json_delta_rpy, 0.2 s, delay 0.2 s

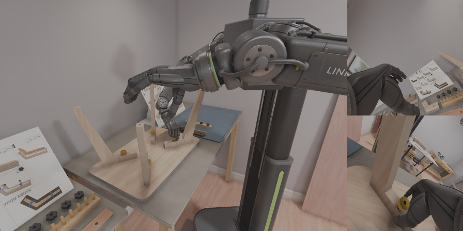R 334 -204 74, 0 0 -100, -54 84 0, 30, tips 13 10 104, 13 69 105, 5 37 62, -9 34 55, -18 33 49. L 418 384 478, 50 -15 -85, -81 26 -52, 67, tips 12 1 105, 17 -79 106, 3 -79 105, -11 -79 102, -23 -80 90. Base. Camera 394 726 605, -6 -92 -39, -100 7 -1

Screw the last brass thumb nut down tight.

{"right": {"position": {"x": 3.8, "y": -1.4, "z": -0.2}, "little": {"little_x": 0.3, "little_y": -1.1, "little_z": 0.8}}}
